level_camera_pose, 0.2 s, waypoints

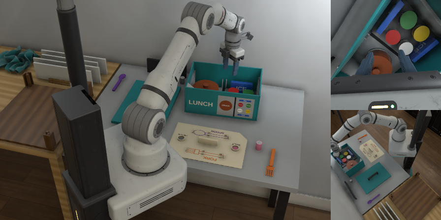R 275 1022 1592, 0 100 0, 53 0 -85, 54. Base. Camera 1177, -1 62 79, 100 1 0
R569755648500600500553500415054 B500500500

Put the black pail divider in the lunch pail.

R556749656499600500538500407051
